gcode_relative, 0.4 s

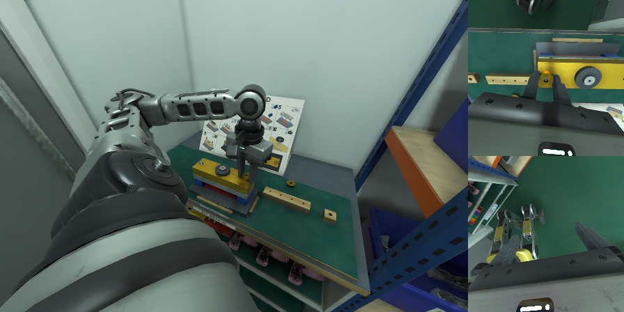R 200 -299 1053, 0 0 -100, 0 -100 0, 110. L 293 337 946, 0 0 -100, -31 95 0, 27. Base. Head 58 35. Camera 86 74 1251, 43 69 -58, 85 -53 0

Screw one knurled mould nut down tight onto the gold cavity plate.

T2 G91 G1 X0.5 Y-0.2 Z-0.3 A0.5 B0.0 C-38.7 S0.0
